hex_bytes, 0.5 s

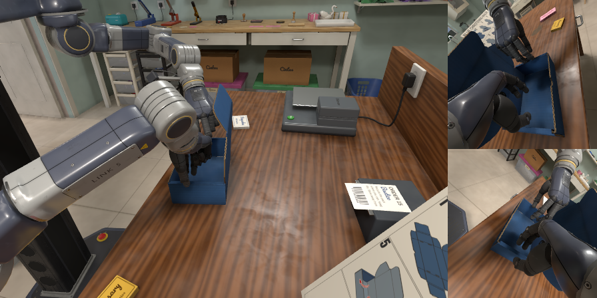R -96 358 454, 0 100 0, 8 0 100, 24, tips 15 26 124, 24 66 125, 6 65 125, -10 40 66, -22 39 59. L -80 360 609, 5 99 -12, -33 13 93, 40, tips 12 -19 122, 28 -74 128, 3 -74 127, -10 -39 65, -22 -40 57. Base. Camera 448, -2 54 84, 100 4 0

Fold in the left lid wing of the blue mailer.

812A7E76E7007C7BAFE648028448018007AE80180079880180080080080080080077398D78D7A785EBAA9AB80C7FB8127DE8117EA8218167EC8007F380B80480780C800800800
